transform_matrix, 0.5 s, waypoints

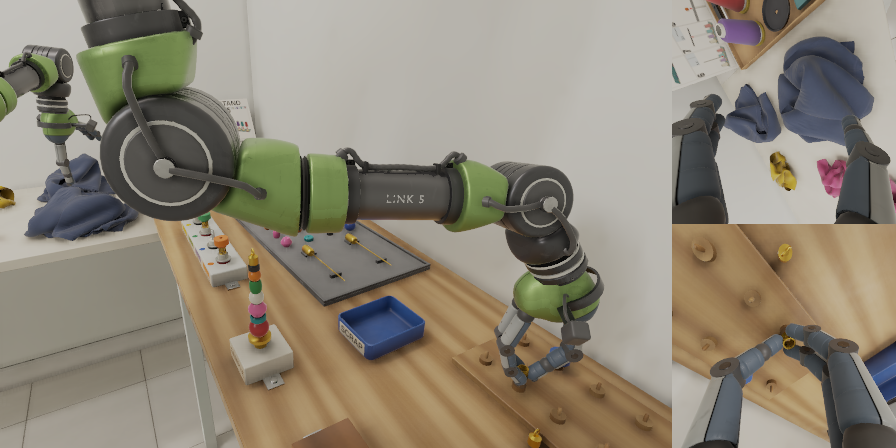R 312 -602 42, -3 9 -100, -29 95 9, 0, tips 0 -9 144, 12 11 147, -12 6 146. L 521 466 149, 49 27 -83, -80 -25 -55, 126, tips 0 75 145, 12 -74 147, -12 -74 147. Base. Camera -157 -542 419, 84 37 -40, 41 -91 1
right matrix: -0.955 -0.294 -0.029 0.312 -0.296 0.951 0.089 -0.602 0.001 0.094 -0.996 0.042; gripper: 0.000; thumb: 0.000 -0.009 0.144; index: 0.012 0.011 0.147; middle: -0.012 0.006 0.146
left matrix: 0.355 -0.796 0.490 0.521 -0.930 -0.248 0.272 0.466 -0.095 -0.553 -0.828 0.149; gripper: 0.126; thumb: 0.000 0.075 0.145; index: 0.012 -0.074 0.147; middle: -0.012 -0.074 0.147
base: 0.000 0.000 0.000

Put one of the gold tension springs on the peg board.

right matrix: -0.955 -0.294 -0.028 0.312 -0.296 0.951 0.088 -0.602 0.001 0.093 -0.996 0.034; thumb: 0.000 -0.001 0.141; index: 0.012 0.001 0.143; middle: -0.012 0.002 0.144
left matrix: 0.355 -0.796 0.490 0.520 -0.930 -0.248 0.271 0.466 -0.093 -0.552 -0.828 0.149
